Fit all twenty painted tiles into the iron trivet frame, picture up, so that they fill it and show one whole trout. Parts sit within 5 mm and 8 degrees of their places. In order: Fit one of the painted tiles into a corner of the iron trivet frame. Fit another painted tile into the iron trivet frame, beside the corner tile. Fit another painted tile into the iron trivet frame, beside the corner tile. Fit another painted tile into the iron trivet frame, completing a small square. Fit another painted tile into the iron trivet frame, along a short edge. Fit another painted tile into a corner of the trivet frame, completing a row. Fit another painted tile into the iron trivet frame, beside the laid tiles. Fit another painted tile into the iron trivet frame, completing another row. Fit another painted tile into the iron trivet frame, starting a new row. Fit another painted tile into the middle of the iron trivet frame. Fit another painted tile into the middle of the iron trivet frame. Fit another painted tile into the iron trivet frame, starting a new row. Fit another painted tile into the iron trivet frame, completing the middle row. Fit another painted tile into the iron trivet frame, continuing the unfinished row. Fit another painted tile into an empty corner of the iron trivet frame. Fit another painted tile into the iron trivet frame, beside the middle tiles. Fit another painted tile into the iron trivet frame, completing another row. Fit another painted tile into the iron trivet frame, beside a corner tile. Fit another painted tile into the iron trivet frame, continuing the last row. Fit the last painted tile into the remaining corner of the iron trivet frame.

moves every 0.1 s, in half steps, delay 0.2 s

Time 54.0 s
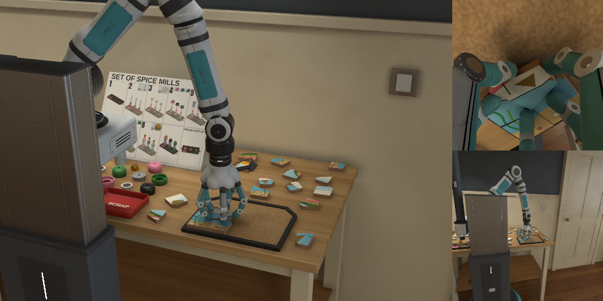C523 R494682575500600500455500411052t500466647i538488647m519525646r477530646l462487646e458525578

Rt500496500i502499500m508511500l490497500
Ri499500500m505507500
Ri497501500m502504500r499501501
Ri497501500m500501500r499501501l499500501
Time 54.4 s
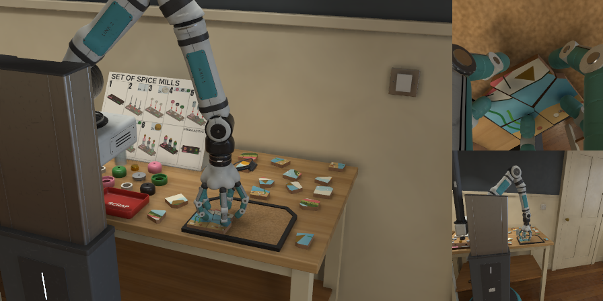C523 R494682575500600500455500411073t500458647i544486647m528538646r474536646l451484646e458525578

Rm498498501l502501501
Rm497495501l505502501
Rm497495500r499502500l506502500
Rm497495500l506502500
Rm497496500r499500500
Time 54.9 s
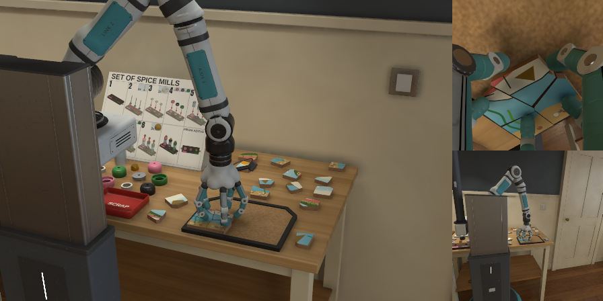C523 R494682575500600500455500411074t500458647i541487647m527538647r473537647l451484647e458525578

Rm498498500r500499500l504501500
hold
Rr501499500l503501499
hold
Rt500501500i498500500m499499500r501499500l503501500
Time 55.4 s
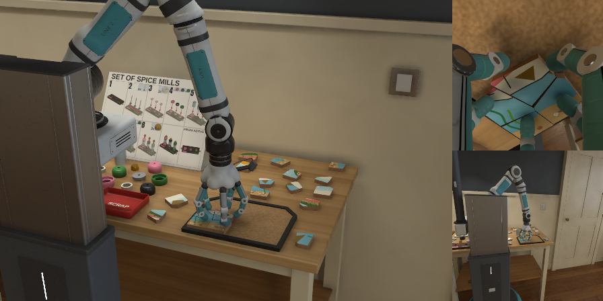C523 R494682575500600500455500411071t500458647i541487647m525534647r473537647l456486647e458525578

R498488501r503497500l504501500
R502476503500496500500t500502500i497501500m498497500r502498500l502501500
R512478518500484500500t500506498i492503498m495493498r505494498l506502498
R528484537500466500500t500500501i501500500m500501500r501498500l502501500
